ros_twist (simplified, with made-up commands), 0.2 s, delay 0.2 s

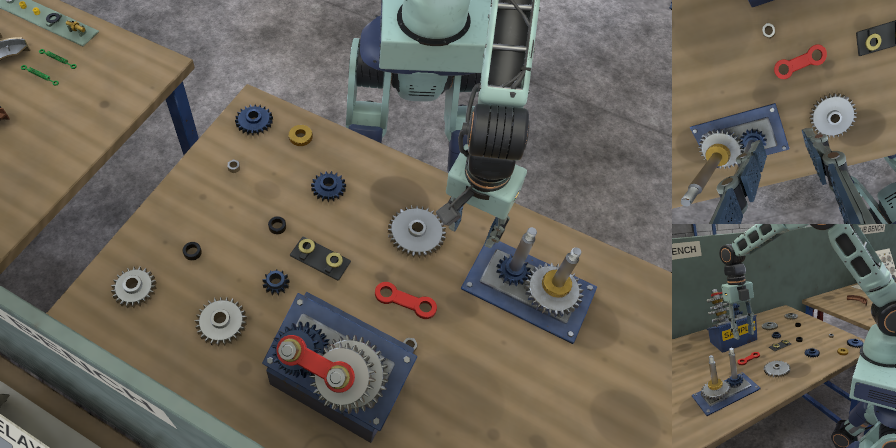R 531 56 198, -11 7 -99, -46 -89 -1, 51. Base. Camera 1111 -132 1131, -52 -3 -85, -6 100 0

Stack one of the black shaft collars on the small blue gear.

twist: {linear: {x: -0.064, y: -0.209, z: -0.076}, angular: {x: -0.03, y: -0.07, z: 0.01}}
gripper: {position: 0.051}
cmd_vel: {linear: {x: 0.000, y: 0.000}, angular: {z: 0.00}}
